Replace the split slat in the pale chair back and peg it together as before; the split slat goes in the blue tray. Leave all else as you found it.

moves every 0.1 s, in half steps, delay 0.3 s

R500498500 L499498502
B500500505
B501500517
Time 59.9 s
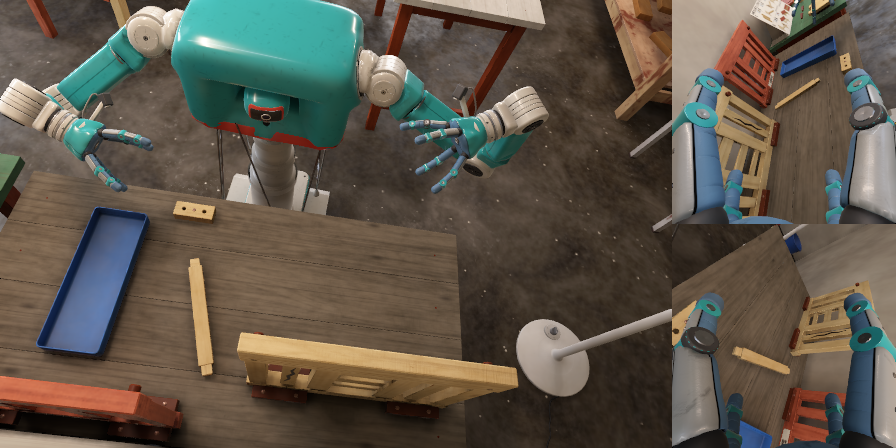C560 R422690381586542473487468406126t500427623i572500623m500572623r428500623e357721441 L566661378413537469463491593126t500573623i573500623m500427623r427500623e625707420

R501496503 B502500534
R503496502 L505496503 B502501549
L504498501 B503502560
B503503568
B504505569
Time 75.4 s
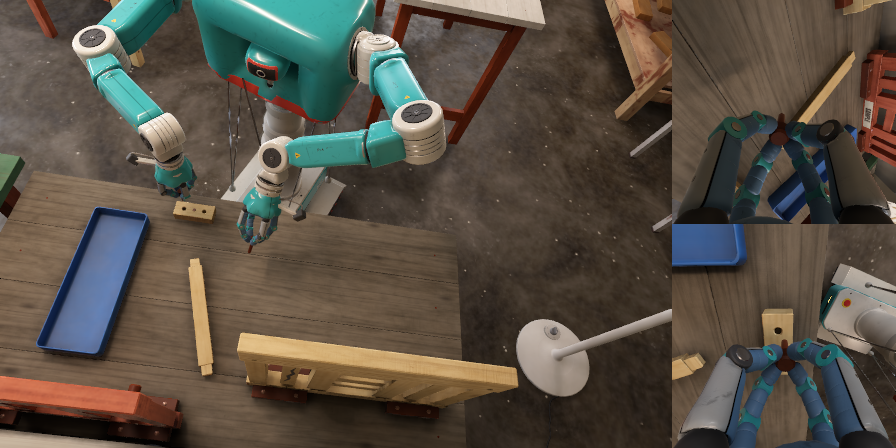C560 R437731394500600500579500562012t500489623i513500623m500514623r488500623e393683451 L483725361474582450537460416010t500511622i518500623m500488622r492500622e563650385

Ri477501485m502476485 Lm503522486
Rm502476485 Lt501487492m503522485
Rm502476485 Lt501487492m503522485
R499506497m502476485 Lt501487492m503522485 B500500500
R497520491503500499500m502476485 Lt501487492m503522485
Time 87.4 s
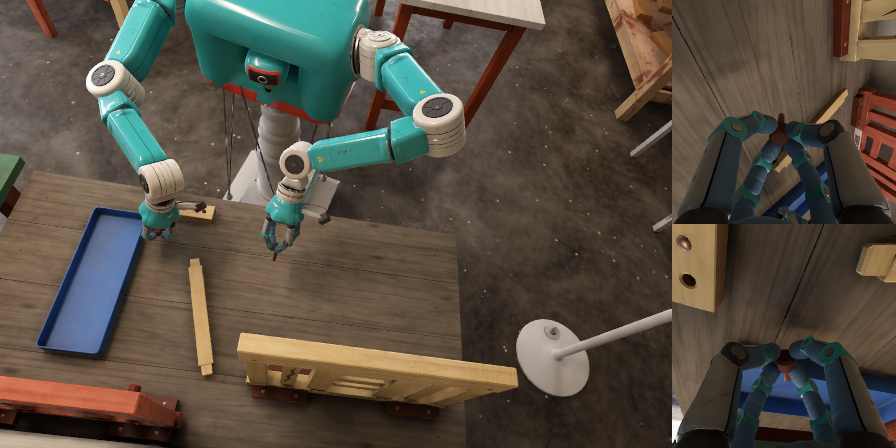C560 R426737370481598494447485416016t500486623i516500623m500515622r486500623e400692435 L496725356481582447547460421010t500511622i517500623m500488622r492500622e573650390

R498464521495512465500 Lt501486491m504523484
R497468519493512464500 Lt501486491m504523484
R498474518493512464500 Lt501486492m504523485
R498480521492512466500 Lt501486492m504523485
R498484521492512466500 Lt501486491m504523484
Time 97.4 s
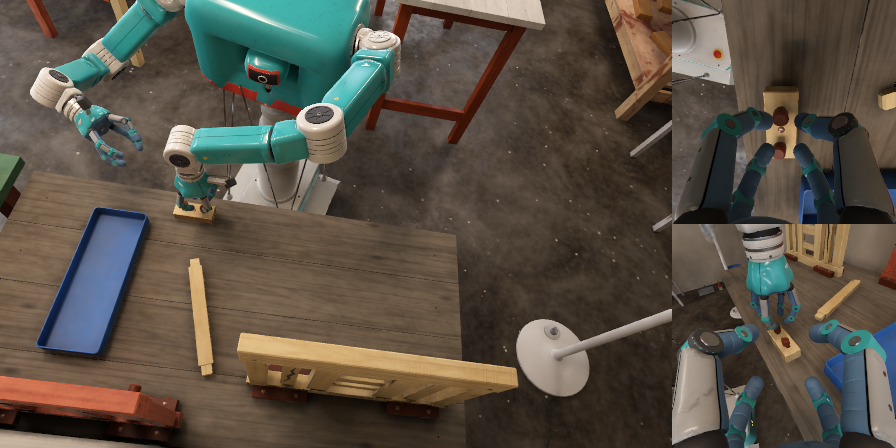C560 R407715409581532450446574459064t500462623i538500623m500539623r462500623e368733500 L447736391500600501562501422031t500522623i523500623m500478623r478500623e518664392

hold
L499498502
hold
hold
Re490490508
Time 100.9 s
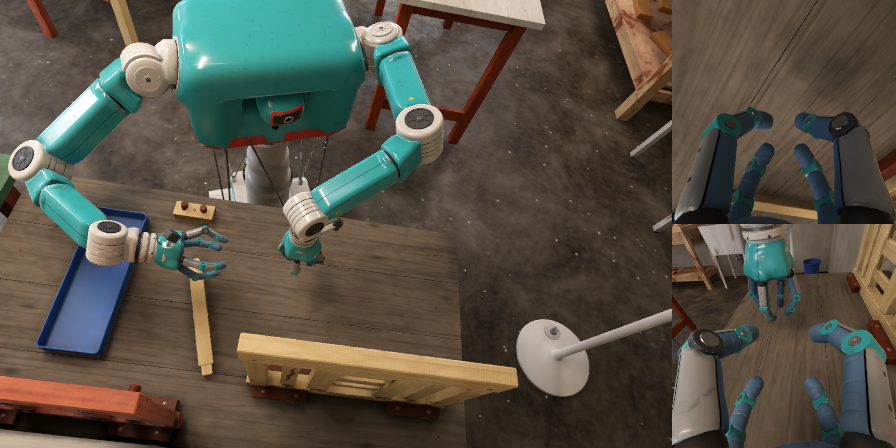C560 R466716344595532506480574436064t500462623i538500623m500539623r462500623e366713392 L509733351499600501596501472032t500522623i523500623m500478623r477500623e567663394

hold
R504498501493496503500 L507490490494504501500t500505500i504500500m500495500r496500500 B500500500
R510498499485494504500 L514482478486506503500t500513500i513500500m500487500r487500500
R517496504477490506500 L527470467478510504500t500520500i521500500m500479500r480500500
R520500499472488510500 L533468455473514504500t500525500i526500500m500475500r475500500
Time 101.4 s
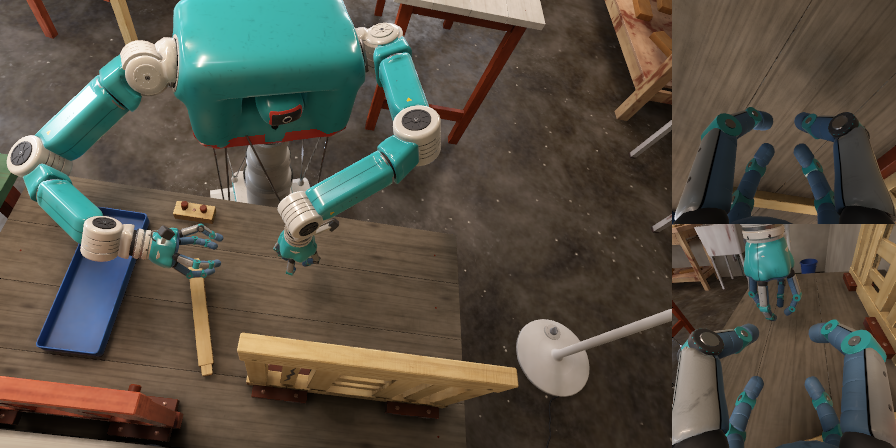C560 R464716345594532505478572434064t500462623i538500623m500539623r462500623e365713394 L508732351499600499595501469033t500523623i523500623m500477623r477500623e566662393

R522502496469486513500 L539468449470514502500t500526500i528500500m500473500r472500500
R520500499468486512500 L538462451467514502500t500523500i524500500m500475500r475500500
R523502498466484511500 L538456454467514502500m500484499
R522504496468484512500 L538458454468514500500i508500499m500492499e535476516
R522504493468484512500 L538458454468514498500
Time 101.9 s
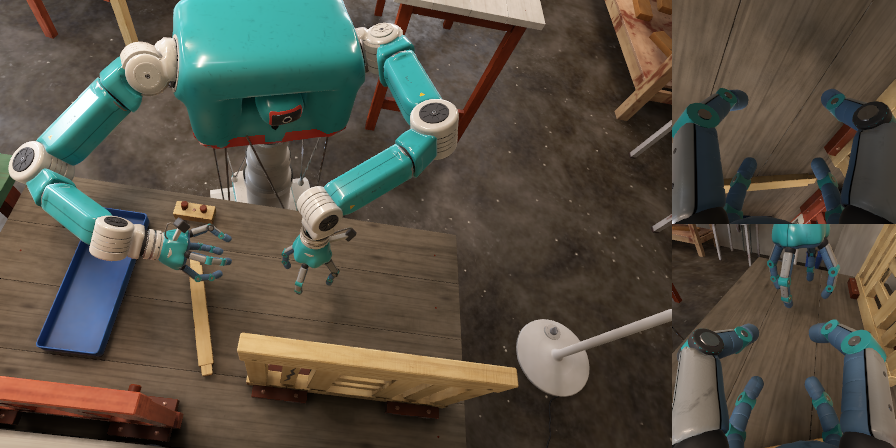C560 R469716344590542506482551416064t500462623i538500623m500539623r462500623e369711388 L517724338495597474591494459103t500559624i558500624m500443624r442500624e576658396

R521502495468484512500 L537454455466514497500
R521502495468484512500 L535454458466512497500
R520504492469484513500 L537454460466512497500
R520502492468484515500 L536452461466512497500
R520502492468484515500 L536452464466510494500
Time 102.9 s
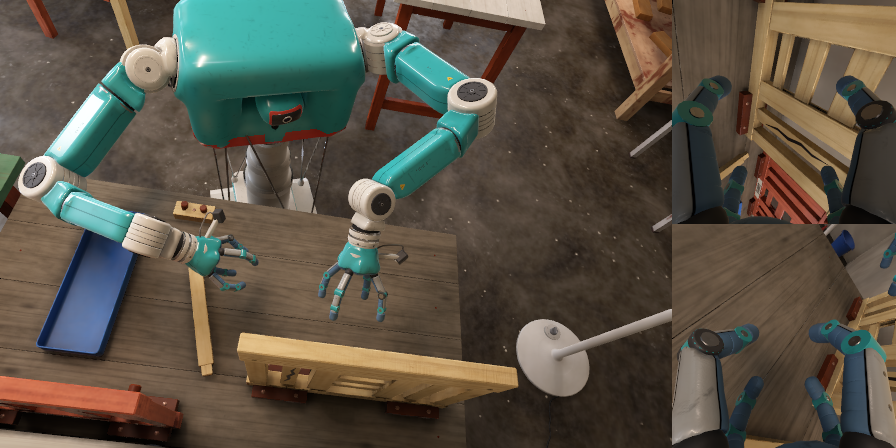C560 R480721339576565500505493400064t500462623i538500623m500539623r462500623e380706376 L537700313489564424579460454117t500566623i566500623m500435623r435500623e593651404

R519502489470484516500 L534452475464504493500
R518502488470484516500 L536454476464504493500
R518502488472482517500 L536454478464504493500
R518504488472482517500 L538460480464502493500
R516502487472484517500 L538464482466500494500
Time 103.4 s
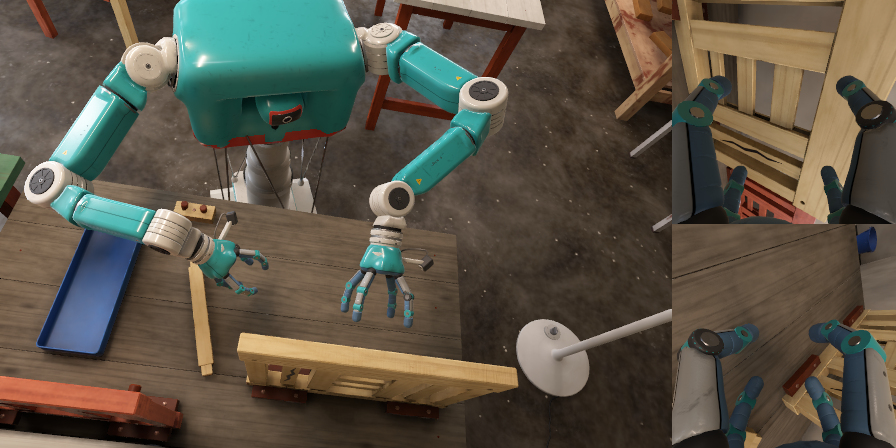C560 R485722335567574491523467408064t500462623i538500623m500539623r462500623e387702370 L546687305489537408574442467117t500566623i566500623m500435623r435500623e600654408

R517502485471484519500 L536472483465500495500
R516502487472482520500 L532480485467502495500
R516502487474482521500 L527490489475502498500
R514500486474484521500 L516494494481502499500
R514500486472484520500
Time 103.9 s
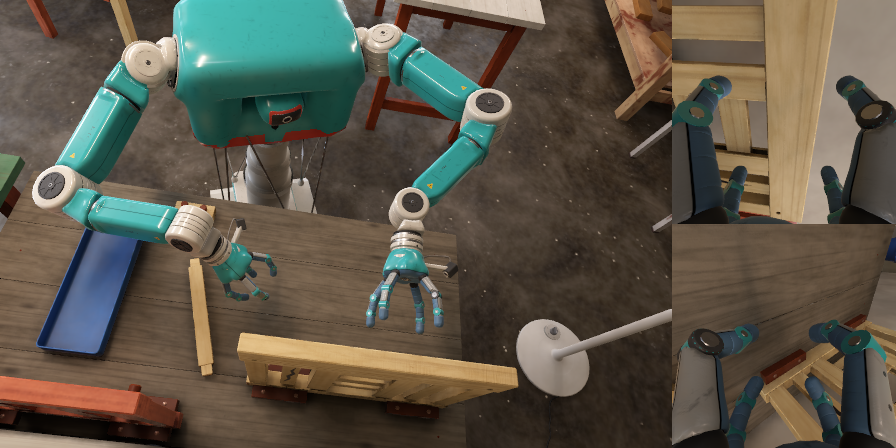C560 R489724331556581480544451425064t500462623i538500623m500539623r462500623e394698366 L556679300489508401571430487117t500566623i566500623m500435623r435500623e606666410

R516502484472484520500
R514502486474484521500
R514500486474484524500
R514500486474484524500
R514502486476484522500
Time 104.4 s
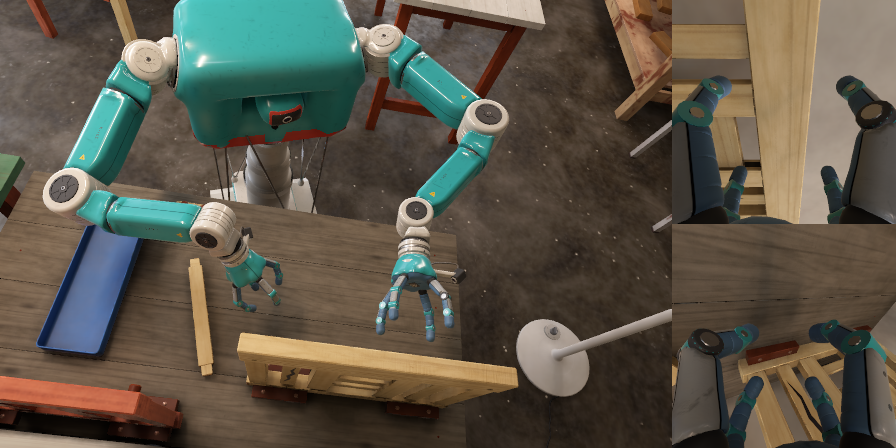C560 R493725326543584468564446446064t500462623i538500623m500539623r462500623e402694362 L559679299489500401570429492117t500566623i566500623m500435623r435500623e607671410

R513500485476486522500
R513498485476486525500
R512500486475486527500
R512500486476486525500
R512498486476486525500
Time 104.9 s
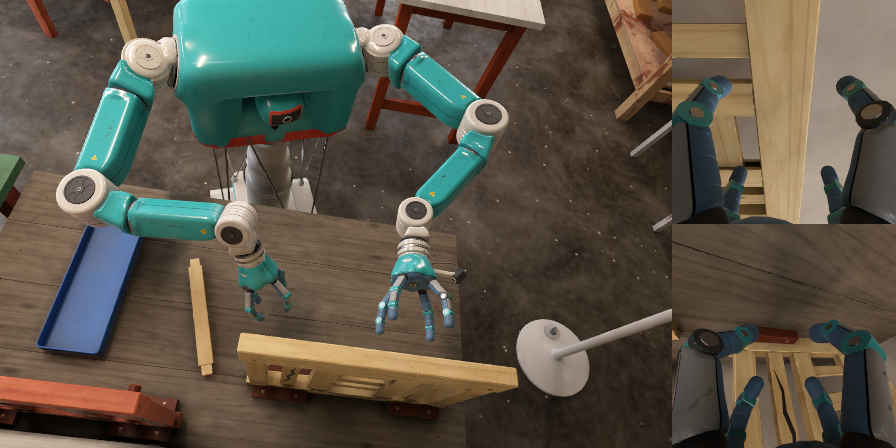C560 R497726321530583454582453468064t500462623i538500623m500539623r462500623e410690359 L559679299489500401570429492117t500566623i566500623m500435623r435500623e607671410

R512498486477486528500
R509498487477488528500
R509498487477488528500
R509498487477490528500e536480497
R511496488477490528500
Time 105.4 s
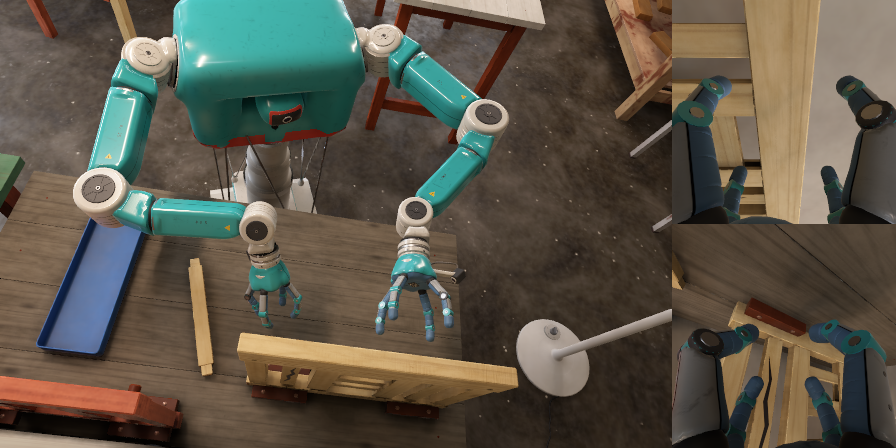C560 R499727316517577439595470489064t500462623i538500623m500539623r462500623e419686358 L559679299489500401570429492117t500566623i566500623m500435623r435500623e607671410

R511494488477490528500
R508496488478490529500
R508496488478490529500
R508494488478490529500
R508492488478492529500
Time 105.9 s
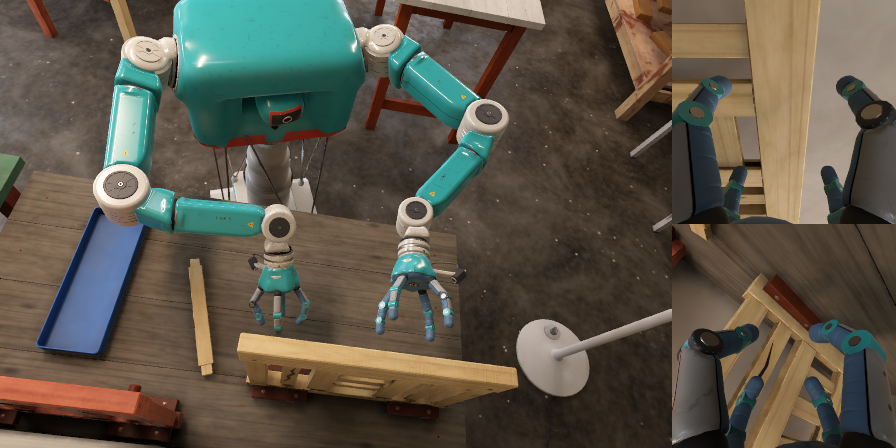C560 R501726312504566425600496502064t500462623i538500623m500539623r462500623e428682358 L559679299489500401570429492117t500566623i566500623m500435623r435500623e607671410

R507492490477492528500
R508492491477492528500
R508492491477494528500
R508488491476496529500
R509488494477494530500
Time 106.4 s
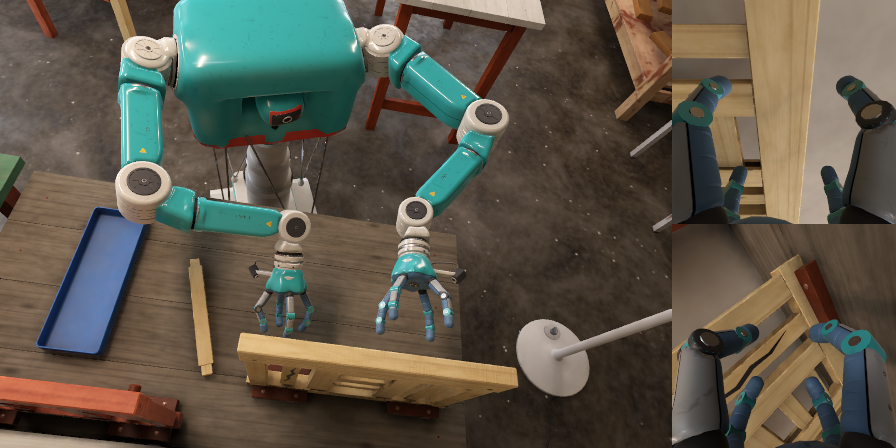C560 R503725308495549413597524508064t500462623i538500623m500539623r462500623e436680359 L559679299489500401570429492117t500566623i566500623m500435623r435500623e607671410

R509488494477494528500
R509488494477496528500
R509486497477496528500e534494511
R511484498474496528500
R511482498475496527500
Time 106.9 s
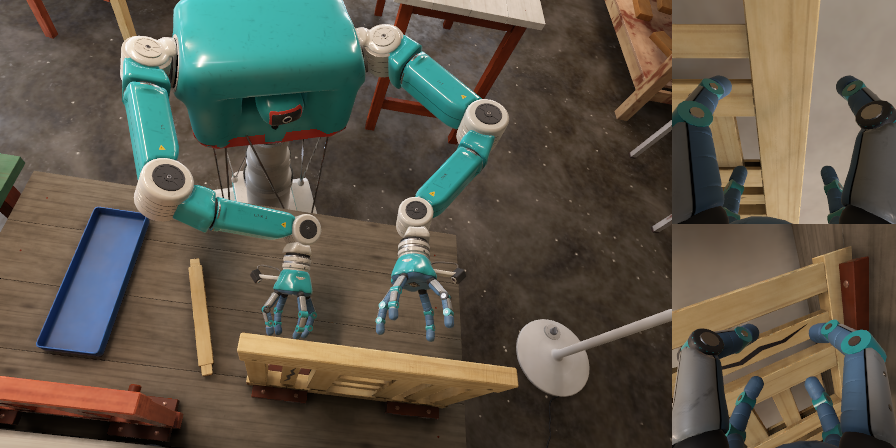C560 R506722305489526404586550504064t500462623i538500623m500539623r462500623e445679361 L559679299489500401570429492117t500566623i566500623m500435623r435500623e607671410

R510484499476496525500
R509486501482498519500
R506490502487498513500
hold
hold
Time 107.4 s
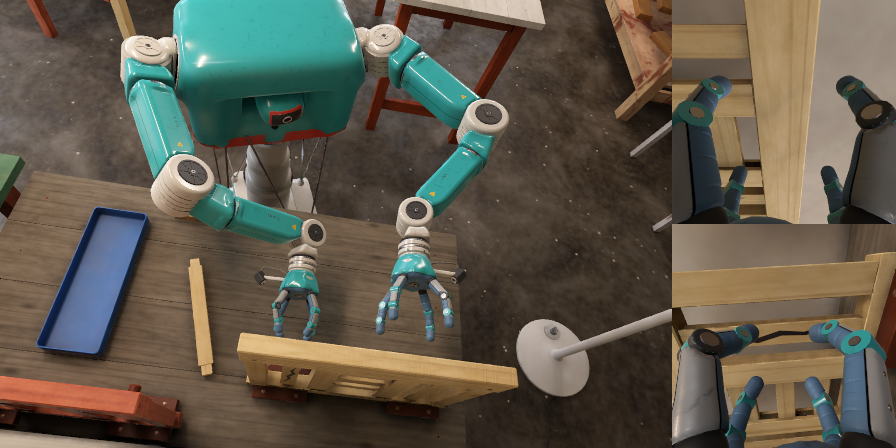C560 R508718304489503401572569494064t500462623i538500623m500539623r462500623e453679364 L559679299489500401570429492117t500566623i566500623m500435623r435500623e607671410

hold
R498496484500502500500 L500498486
R497494464 L500498468
R495492451500502500500 L498500456
R494492448500502500500 L498498453
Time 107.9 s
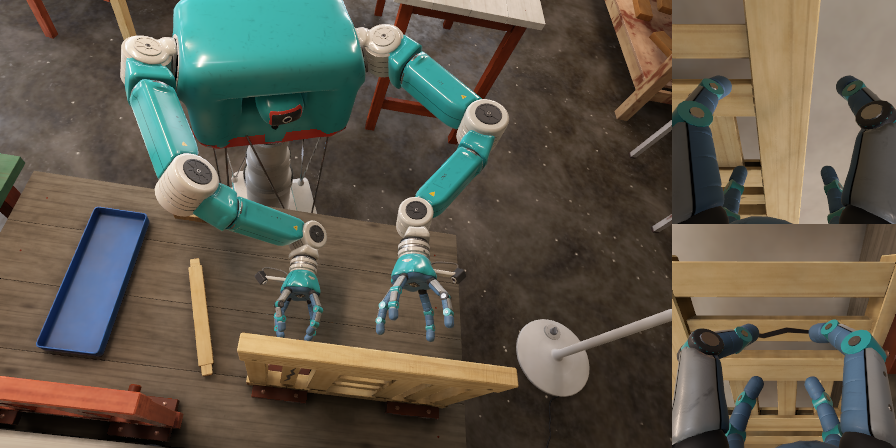C560 R509717303489500401570571492064t500462623i538500623m500539623r462500623e454679364 L559679298489500401570429492117t500566623i566500623m500435623r435500623e606671410

R495494453 L497496457
R496496459 L497496462
R496496471 L496498471
R496496481t500504500i496500500m500496500r504500500 L496496481t500495500i495500500m500504500r503500500
R498496489t500505500i495500500m500495500r505500500 L498494489t500494500r504500500
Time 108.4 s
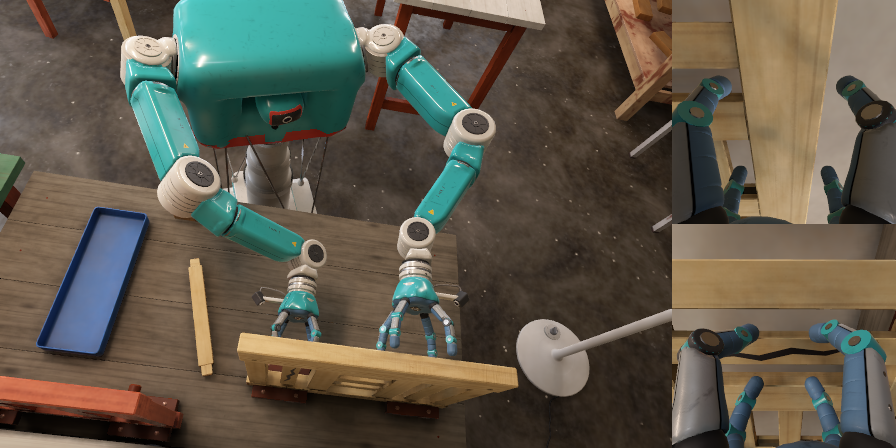C560 R507716290487500401570570491064t500462623i538500623m500539623r462500623e454682365 L558679286489500401571430492117t500566623i566500623m500435623r435500623e598673403

R500496493t500505500i495500500m500495500r505500500 L499496494i495500500m500504500r504500500
Rt500505500i495500500m500495500r505500500 L499496497i495500500m500504500r504500500
Rt500505500i495500500m500495500r505500500 Lt500499500i495500500m500504500r504500500
R499496502t500505500i495500500m500495500r505500500 L499496502t500498500i495500500m500504500r504500500
Rt500501500i495500500m500495500r505500500 Lt500497500i499500500m500505500r504500500
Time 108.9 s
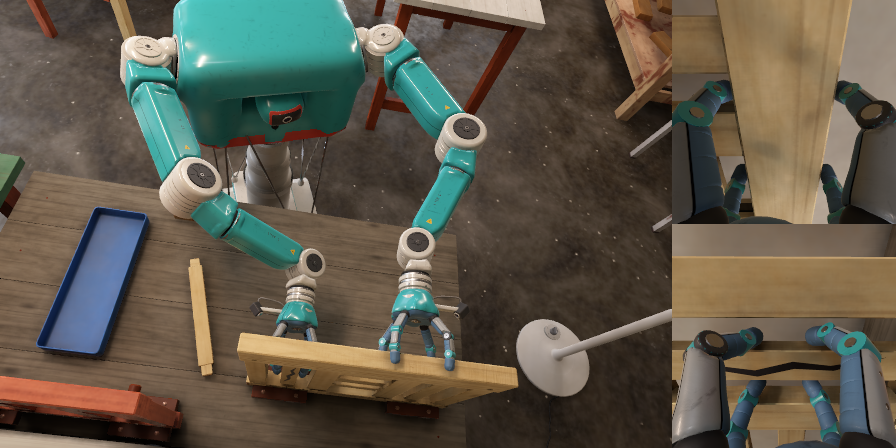C560 R507716286488500401570570491053t500467623i533500623m500534623r467500623e455683365 L558680282489500401571430492107t500560623i560500623m500440623r439500624e594674401

Rt500506498i492500497m500492497r509500497 Lt500497500m500505500r504500500
Rt500519492i474500488m500474489r526500488 Lt500501500i498500500m500501500r501500500
Rt500530484i461500475m500461476r539500475 L501494503t500487501i476500500m500521500r521500500
Rt500532482i458500471m500458472r542500471 L501480503t500472498i456500493m500542494r541500494
L501462503t500462493i445500483m500554484r554500484
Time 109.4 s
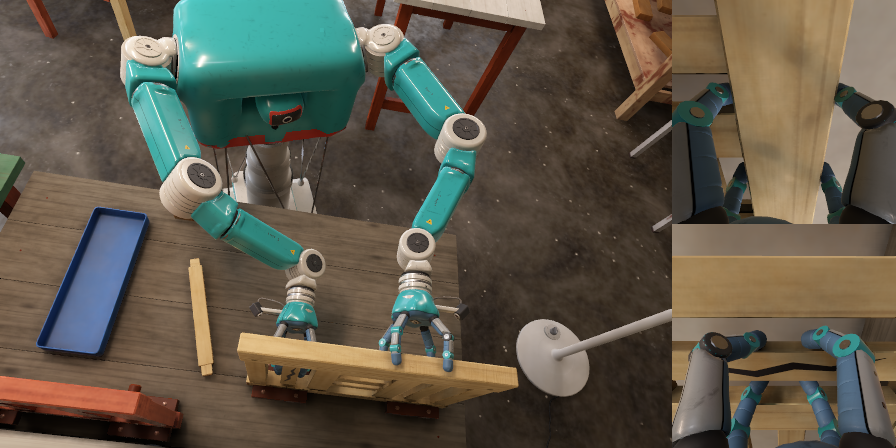C560 R507716286488500401570570491044t500471623i528500623m500529622r472500623e455683365 L558679282489500401571430492102t500558623i558500623m500443623r443500623e594674401

L501448503m500554484
Rt500530483 L501444503r551500485
L501438503i447500483m500553484
L499434504
L499440504
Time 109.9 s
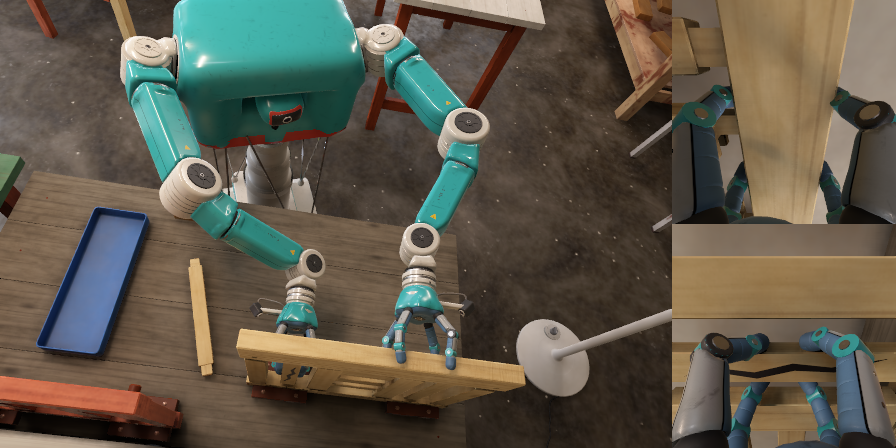C560 R507716286488500401570570491041t500473622i527500622m500528622r472500622e455683365 L558672282489500401570429492096t500554623i554500623m500445623r447500623e594667401

R499494502 L501454503
R499480502 L501472503
R499464504e496474495
R500456514e496464495 Le497494501
R503460528
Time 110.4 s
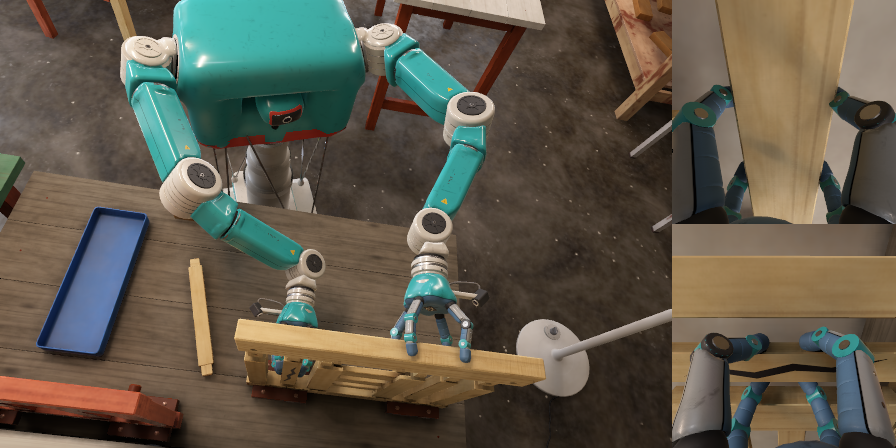C560 R507715286488500401570570491041t500473622i527500622m500528622r472500622e454682365 L558660282488500401570429492096t500554623i554500623m500445623r447500623e592658402

R504474558
R507486587501502498500
R505488597509502494500
R494480592515504488500
R479476578523506484500e472466491
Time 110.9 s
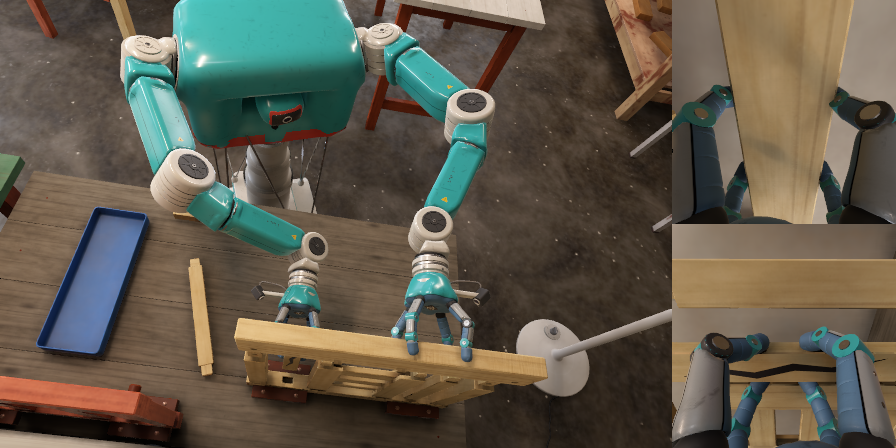C560 R508708298488501401571570492041t500473622i527500622m500528622r472500622e452674363 L558660282488500401570429492096t500554623i554500623m500445623r447500623e592657402

R468474563528508483500e462466489
R456474555533508486500e453464488
R444478551534510492500e444470487
R433482546534510499500e441464492
R426486542535510502500e445444499
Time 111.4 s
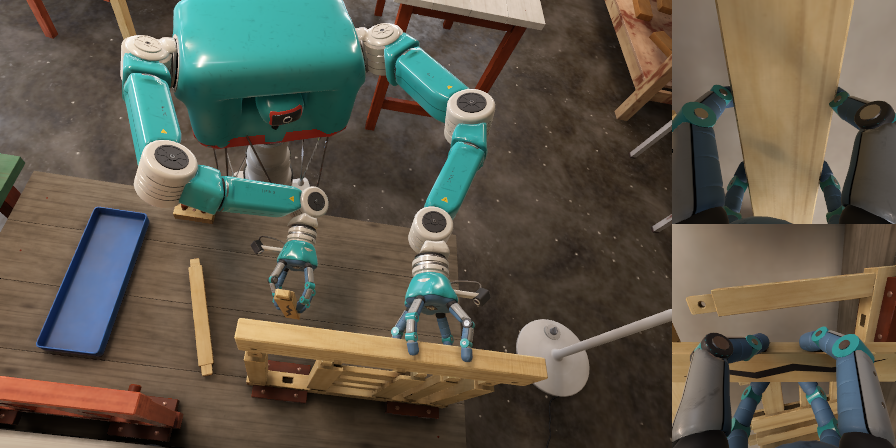C560 R503704317485525404579562503041t500473622i527500622m500528622r472500622e444665361 L558660282488500401570429492096t500554623i554500623m500445623r447500623e592657402

R421492536535510505500e443434505
R418500532536508507500e441442509
R417506526537506510500e435460507
R420510523537506510500e432480505
R423514521536504507500
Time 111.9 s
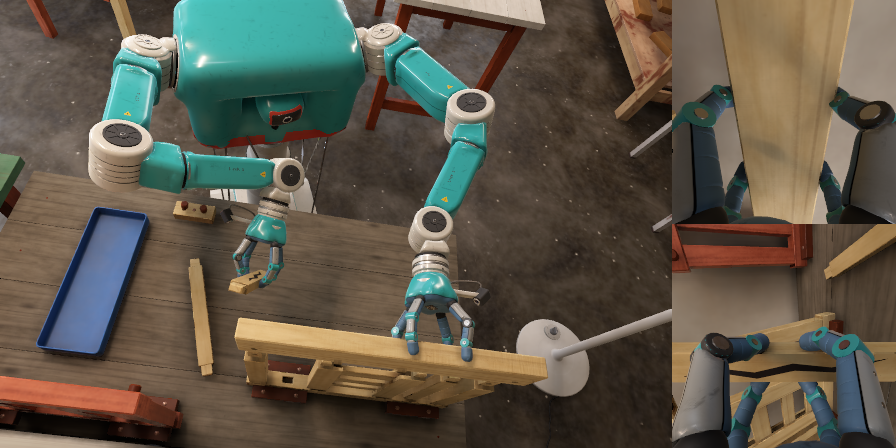C560 R483703328477553419578560517041t500473622i527500622m500528622r472500622e428651361 L558660282488500401570429492096t500554623i554500623m500445623r447500623e592657402

R425518519536502507500
R424520516536502507500 Li447499483m501553484r551499485
R424524516535500505500 Li447499483m501553484r551499485
R425526515535500502500 Li447499483m501553484r551499485
R425528515536500500500 Li447499483m501553484r551499485
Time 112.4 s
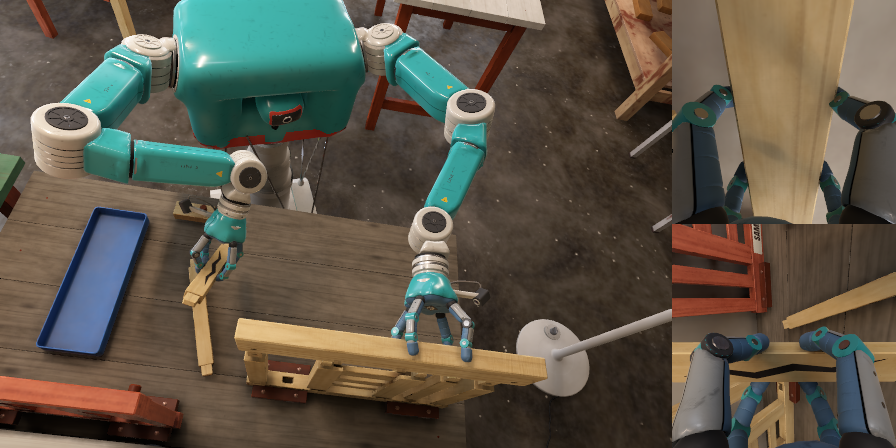C560 R462708334470576442575557535041t500473622i527500622m500528622r472500622e408649362 L558660282488500401570429492096t500554623i554500623m500445623r447500623e592657402

R423532514538498497500 Li447499483m502553484r551499485
R419534513536498493500 Li447499483m502553484r551499485
R413536511534498492500 Li447499483m502553484r551499485
R410538512532498488500 Li447499483m502553484r551499485
R406540511530498484500 Li447499483m502553484r551498485
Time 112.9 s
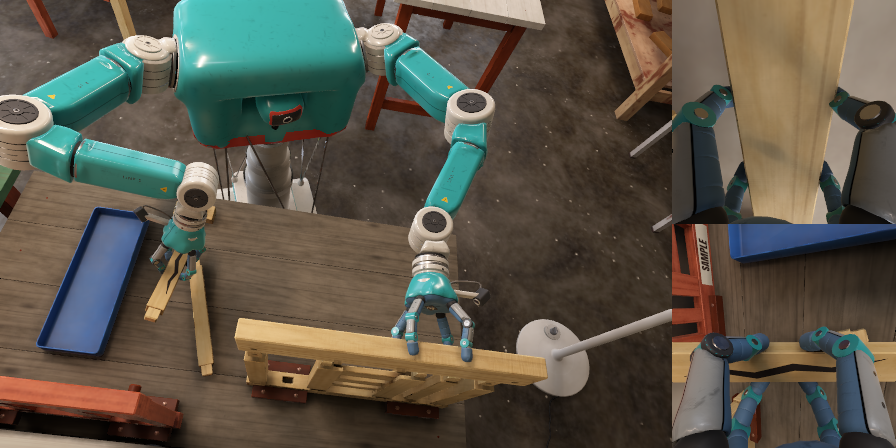C560 R441718338473592470575539553041t500473622i527500622m500528622r472500622e387653369 L558660282488500401570429492096t500554623i554500623m500445623r447500623e592657402

R401542511527498482500 Li447498483m502553484r551498485
R400540510522498481500 Li447498483m502553484r551498485
R396538507517498482500 Li447498483m502553484r551498485
R400534510510498485500 Li447498483m502553484r551498485
R406530511504500486500 Li447498483m502553484r551498485
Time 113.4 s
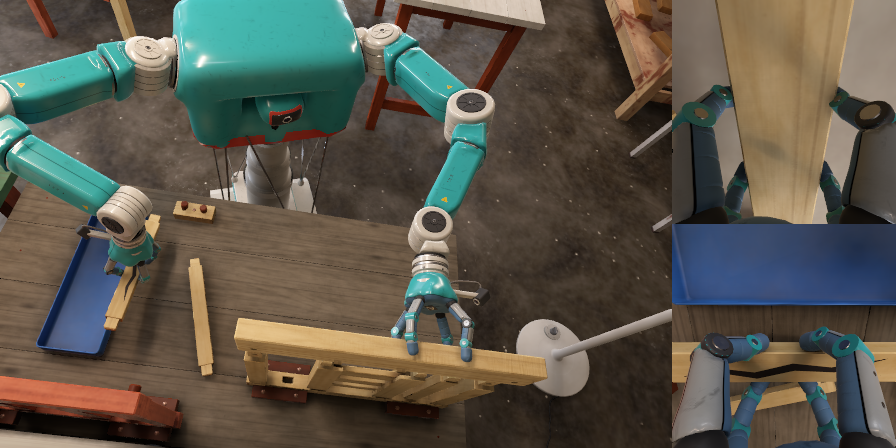C560 R416730341488599495578512562041t500473622i527500622m500528622r472500622e365658384 L558660282488500401570429492096t500554623i554500623m500445623r447500623e592657402

R427522509502500489500 Li447498483m502553484r551498485
R450512507 Li448498483m502553484r551498485
R475504505499500497500 Li448498483m502553484r551498485
Li448498483m502553484r551498485
R499496502 Li448498483m502553484r551498485
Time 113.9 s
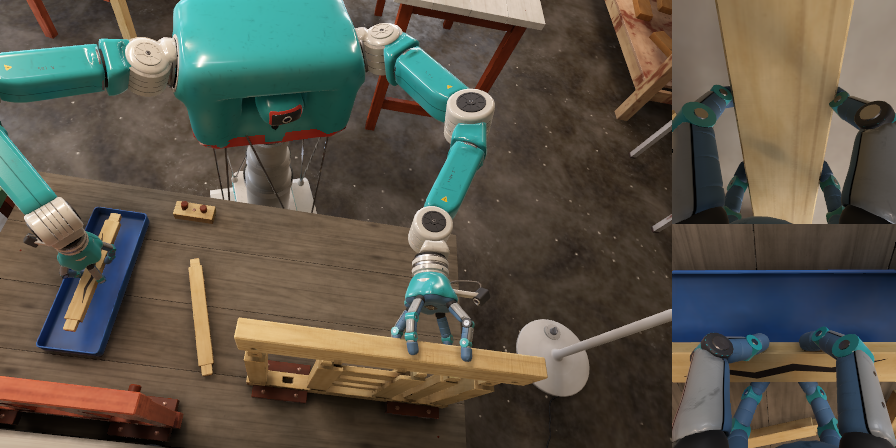C560 R395738343499600500578500563041t500473622i527500622m500528622r472500622e355659397 L558660282488500401570429492096t500554623i554500623m500445623r447500623e592657402

Li448498483m502553484r551498485
R501500503 Li448498483m502553484r551498485
R501516503 Li448498483m502553484r551498485
R501534503 Li448498483m502553484r551498485
R499546502 Li448498483m502553484r551498485
R501550503 Li448498483m502553484r551498485
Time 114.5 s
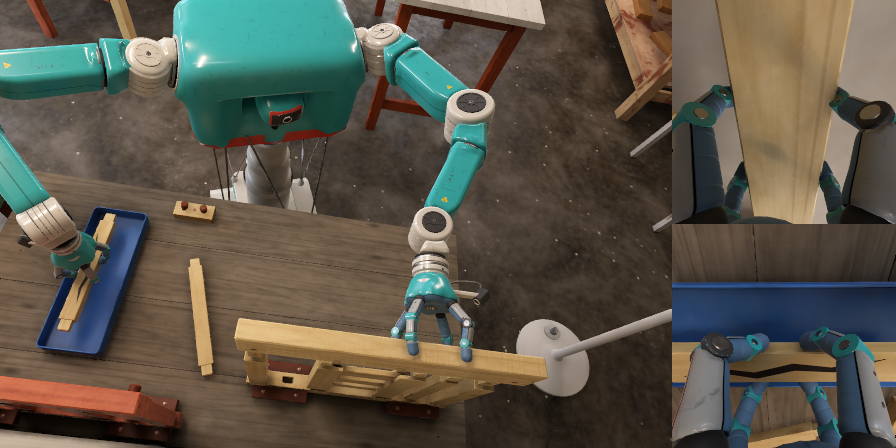C560 R394739343500600500578500562041t500473622i527500622m500528622r472500622e355659397 L558660282488500401570429492096t500554623i554500623m500445623r447500623e592657402

R501540503 Li448498483m503553484r551498485
R501528503 Li448498483m503553484r551498485
R498512503 Li448498483m503553484r551498485
R498502503 Li448498483m503553484r551498485
Li448498483m503553484r551498485
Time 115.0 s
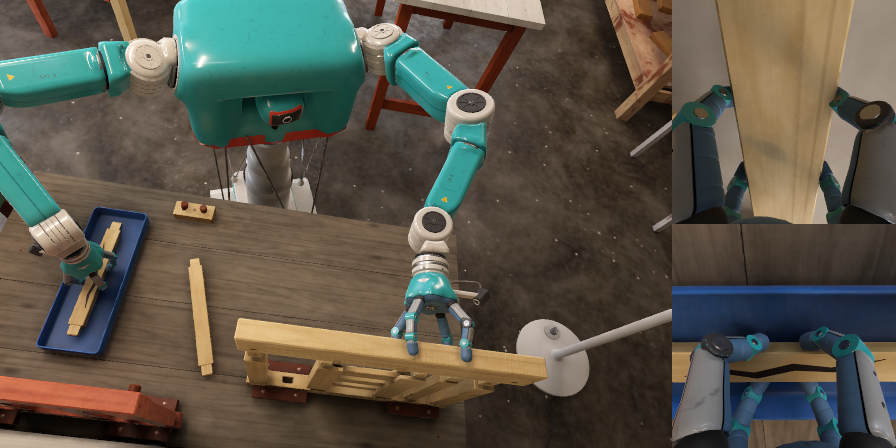C560 R394751343500600500578500562041t500473622i527500622m500528622r472500622e356664394 L558660282488500401570429492096t500554623i554500623m500445623r447500623e592657402

Li448498483m503553484r551498485
Rt500523488i467500482m500467481r534500481 Li448498483m503553484r551497485
Rt500508497i487500496m500487496r513500496 Li448498483m503553484r551497485
Rt500499500i501500500m500501500r499500500 Li448498483m503553484r551497485
Rt500498500i502500500m500502500r498500500 Li448498483m503553484r551497485
Rt500497500i503500500m500503500r497500500 Li448497483m503553484r551497485
Rt500497500i503500500m500503500r497500500 Li448497483m503553484r551497485
